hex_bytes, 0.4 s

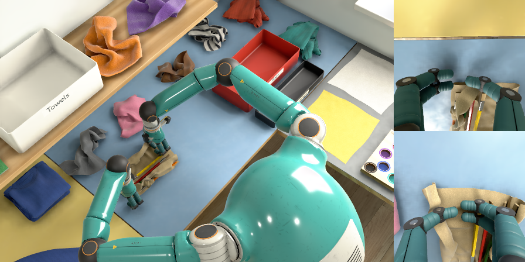R -213 1610 1040, 0 100 0, 75 0 -66, 4, tips 0 -11 130, 12 10 131, -12 10 130. L -301 1605 827, 0 100 1, -71 -1 70, 19, tips 0 19 129, 12 -18 131, -12 -17 131. Base. Camera 1614, -3 82 57, 100 4 0

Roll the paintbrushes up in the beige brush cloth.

800800800800800800F7E8008008008008008008007FD80D78A7F8803800800800D84800800800800800800800800800800800800
